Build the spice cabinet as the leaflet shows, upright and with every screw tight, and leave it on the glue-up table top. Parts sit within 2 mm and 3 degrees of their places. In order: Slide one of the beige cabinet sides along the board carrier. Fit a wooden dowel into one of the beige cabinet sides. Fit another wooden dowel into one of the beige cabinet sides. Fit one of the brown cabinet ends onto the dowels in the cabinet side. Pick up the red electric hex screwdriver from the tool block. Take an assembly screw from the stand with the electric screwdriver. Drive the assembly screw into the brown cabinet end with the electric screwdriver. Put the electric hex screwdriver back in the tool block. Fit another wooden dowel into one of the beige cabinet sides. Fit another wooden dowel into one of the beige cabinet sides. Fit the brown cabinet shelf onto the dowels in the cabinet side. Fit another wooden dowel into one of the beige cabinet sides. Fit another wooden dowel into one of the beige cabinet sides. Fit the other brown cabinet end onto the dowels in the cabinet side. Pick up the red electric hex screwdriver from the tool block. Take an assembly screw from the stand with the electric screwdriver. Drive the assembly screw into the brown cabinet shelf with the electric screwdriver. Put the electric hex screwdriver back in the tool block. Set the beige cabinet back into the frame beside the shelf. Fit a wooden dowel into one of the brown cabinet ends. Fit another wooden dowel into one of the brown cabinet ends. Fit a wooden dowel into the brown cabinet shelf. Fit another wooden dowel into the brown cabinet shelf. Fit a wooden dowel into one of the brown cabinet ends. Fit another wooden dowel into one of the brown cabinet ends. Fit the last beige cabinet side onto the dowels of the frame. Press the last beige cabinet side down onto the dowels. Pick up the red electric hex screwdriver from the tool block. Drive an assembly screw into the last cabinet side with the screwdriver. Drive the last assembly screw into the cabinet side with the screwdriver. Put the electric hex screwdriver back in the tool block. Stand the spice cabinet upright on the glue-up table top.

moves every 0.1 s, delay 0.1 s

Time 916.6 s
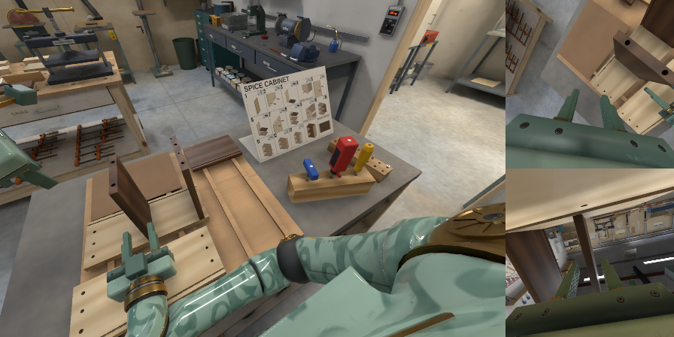C545 R433603305453502588412500453040e526608286 L398569315480593532577535447040e378534234 E470545

hold
hold
hold
hold
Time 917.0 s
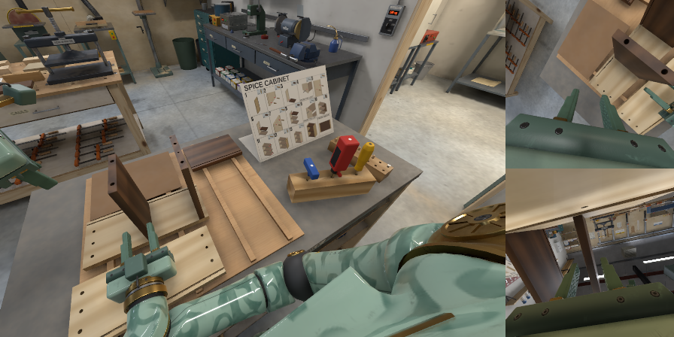C545 R433603305453501588412499453040e527609283 L398569315481593533577535447040e377533234 E470545

R511497505498503500500
R523494511495506501500
R536491519491510501500
R545488524489513501478
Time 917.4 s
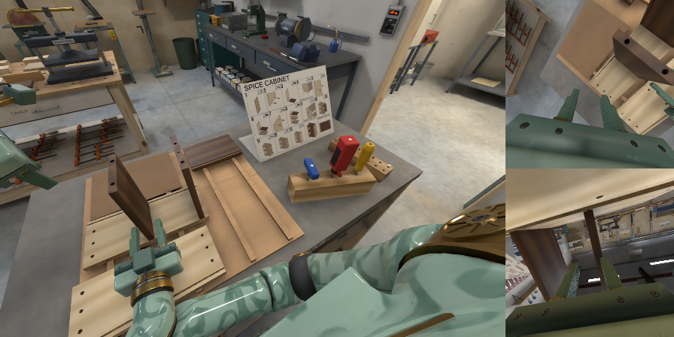C545 R442601310460508592408495461040e532611282 L398569315481593532577535447040e378533234 E470545

R550488526488514501500
R551488526488515501500
R551487526488515501500
R551487526488515501500
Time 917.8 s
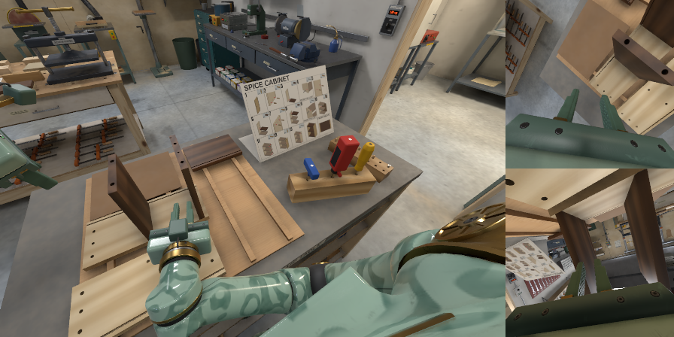C545 R463596321479524595402489481018e540615277 L398569315481593532577535447040e377533234 E470545

R552487526487516501500e503503488
R551487525487516501500
R550487524488515500500
R550487525488515500500
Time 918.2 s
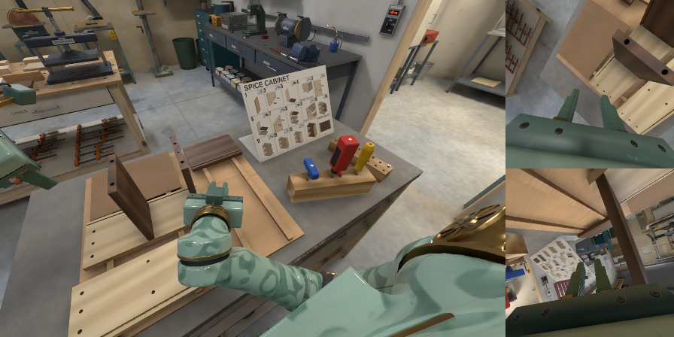C545 R485591332499542591401486505018e540615272 L398569315481593532577535447040e378533234 E470545

R550486525488515501500
R550486524488515501500e476494503
R551487524487515501500e476491516
R550487524487515501500e474488523
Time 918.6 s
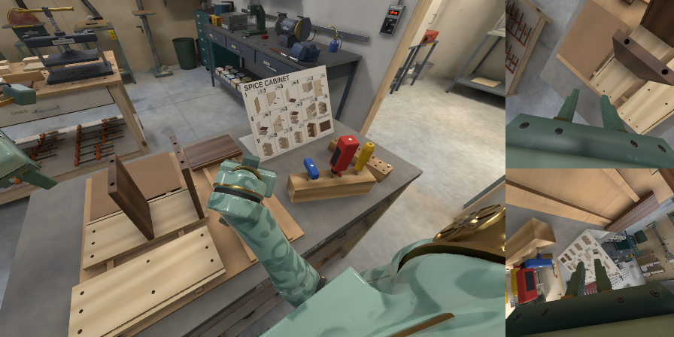C545 R507586343516558580405488528018e532613273 L398569315481593533577535447040e378533234 E470545

R550486524488515501500e471484525
R550485523488515500500e469480528
R550485522487516500500
R550486522487515501500
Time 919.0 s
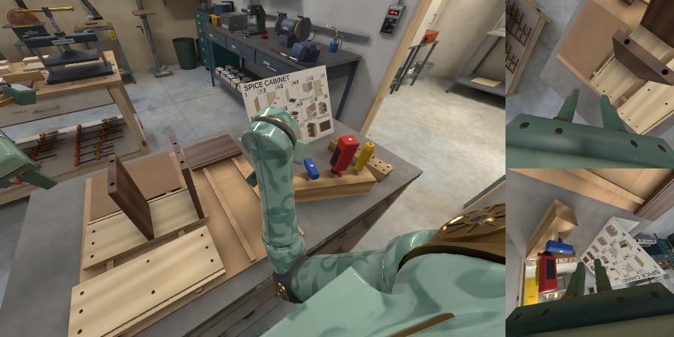C545 R528580352531572563413494549018e519605285 L398569315481593533577535447040e378533234 E470545

R550486522488515501500e477467539
R550485522488515501500e482464542
R549485522488515501500e490461544
R548485522488515501500e499460545
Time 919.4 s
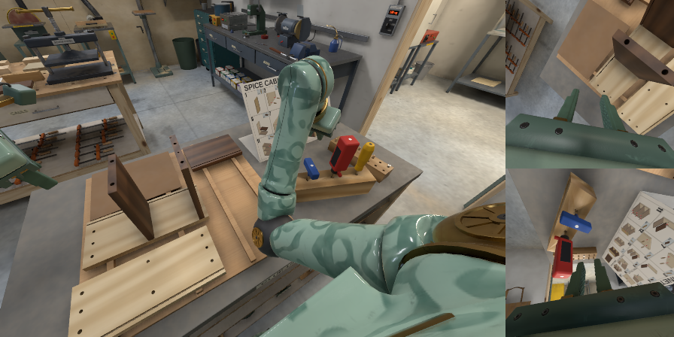C545 R546576360539581544423502564018e513594298 L398569315481593533577535447040e378533234 E470545

R549485522487515500500e506459545
R549485522487515500500e512458543
R548484522488514501500e518456540
R548483522489514501500e526456538
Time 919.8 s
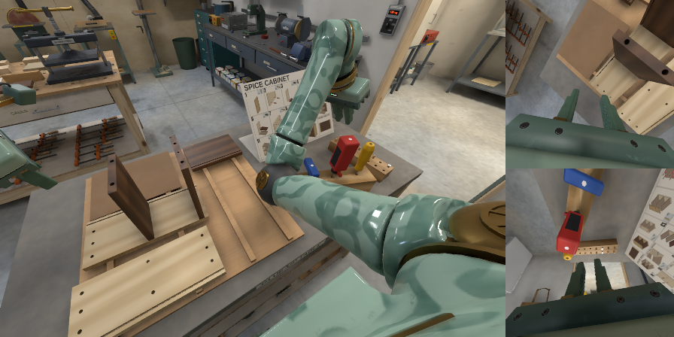C545 R566570370544588518439515578018e514577317 L398569315481593533577535447040e378533234 E470545

R546481524491514503500e533455536
R543479526494514505500
R540477528498515507500
R537482528502515509500
